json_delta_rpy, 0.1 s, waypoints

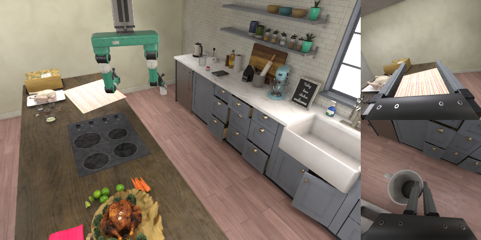R 385 -399 1071, 31 -50 -81, -85 -53 1, 10. L 498 211 1292, 92 37 8, 38 -92 -10, 80. Base. Camera -1979 95 2190, 81 -23 -54, -27 -96 1

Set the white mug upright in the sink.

{"right": {"position": {"x": 0.4, "y": 0.2, "z": 1.0}, "rotation": {"roll": 0.0, "pitch": -0.2, "yaw": 0.0}, "grip": 0.00}, "left": {"position": {"x": 0.5, "y": -0.7, "z": 0.5}, "rotation": {"roll": 0.7, "pitch": 0.0, "yaw": -0.1}}, "base": {"forward": -36.8, "left": -73.0, "turn_left": -3.0}}
